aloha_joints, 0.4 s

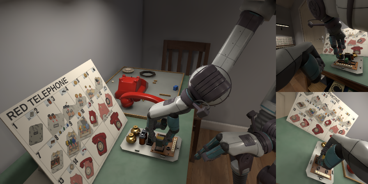R joints 44 1 -44 97 -21 -110 74, 668 43 61, 2 -3 -100, 74 -67 4, 6, tips 23 40 153, 23 78 154, 9 56 79. L joints -2 14 -8 121 -4 -24 42, 579 148 45, 61 -37 -70, -79 -24 -57, 0, tips 29 -54 100, 26 -59 153, 8 -54 93. Torso joints 523. Base. Camera 924 523 503, -31 -84 -44, -94 34 1
[-0.037, 0.252, -0.148, 2.117, -0.076, -0.412, 0.735, 0.00, 0.029, -0.054, 0.100, 0.026, -0.059, 0.153, 0.008, -0.054, 0.093, 0.769, 0.016, -0.764, 1.687, -0.367, -1.926, 1.296, 0.05, 0.023, 0.040, 0.153, 0.023, 0.078, 0.154, 0.009, 0.056, 0.079, 0.523, 0.000, 0.000, 0.000]

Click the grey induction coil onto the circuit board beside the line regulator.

[-0.037, 0.252, -0.148, 2.117, -0.076, -0.411, 0.735, 0.00, 0.030, -0.055, 0.100, 0.026, -0.060, 0.154, 0.008, -0.054, 0.093, 0.762, 0.018, -0.766, 1.679, -0.368, -1.908, 1.301, 0.00, 0.026, 0.064, 0.144, 0.027, 0.054, 0.145, 0.009, 0.055, 0.080, 0.523, 0.000, 0.000, 0.000]
